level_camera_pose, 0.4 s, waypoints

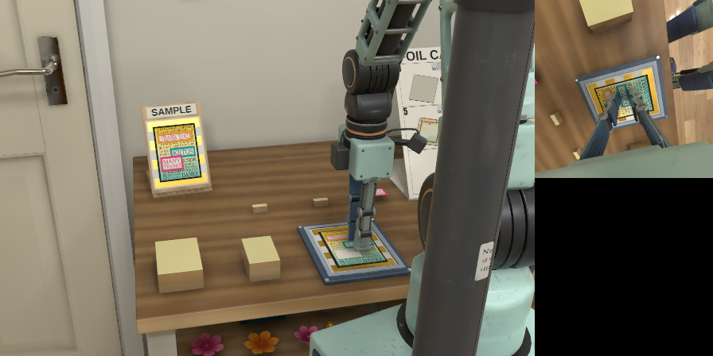R 152 522 876, 0 100 0, 20 0 -98, 23. Camera 1355, 0 43 90, 100 0 0
R538631469500600500520500402023

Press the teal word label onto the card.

R538629469500600500520500402036
